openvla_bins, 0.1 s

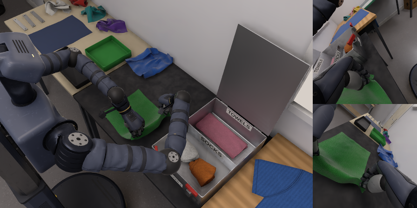R 40 40 1454, 1 61 79, -60 -63 50, 0, tips 16 38 126, 20 54 126, 4 52 126, -12 47 122, -28 49 109. L -105 144 1377, 2 61 79, -73 -53 42, 0, tips 13 -38 124, 21 -50 126, 5 -50 126, -12 -47 122, -27 -49 109. Base. Camera 2062, -1 -61 -79

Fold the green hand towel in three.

128 130 130 124 130 126 0 128 128 128 128 128 128 128 128 128 128 128 128 128 128 128 128 130 130 123 132 126 0 128 128 128 128 128 128 128 128 128 128 128 128 128 128 128 128 128 128
